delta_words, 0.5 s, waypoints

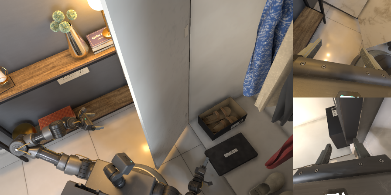R 196 1767 588, 48 10 87, -8 99 -8, 62. L -501 1366 749, 55 73 40, 60 -2 -80, 110. Camera 1899, -11 83 55, 99 13 0

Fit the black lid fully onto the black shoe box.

R right 6 down 36 near 15 tipaway 5 ccw 6 tipright 4 L right 0
